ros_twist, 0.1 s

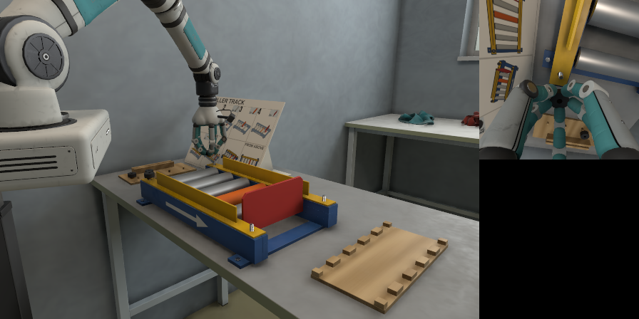R 442 497 111, -1 1 -100, -96 27 1, 24, tips 0 -19 147, 18 -6 146, 12 17 146, -11 17 146, -18 -5 146. Base. Camera 251 -632 378, 25 94 -26, 97 -26 -2

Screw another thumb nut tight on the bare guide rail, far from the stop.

twist: {linear: {x: 0.035, y: -0.056, z: -0.016}, angular: {x: -0.02, y: 0.00, z: 0.26}}
gripper: {position: 0.009}
thumb: {thumb_x: 0.000, thumb_y: 0.000, thumb_z: 0.000}
index: {index_x: 0.000, index_y: 0.000, index_z: 0.000}
middle: {middle_x: 0.000, middle_y: 0.000, middle_z: 0.000}
ring: {ring_x: 0.000, ring_y: 0.000, ring_z: 0.000}
little: {little_x: 0.000, little_y: 0.000, little_z: 0.000}
cmd_vel: {linear: {x: 0.000, y: 0.000}, angular: {z: 0.00}}
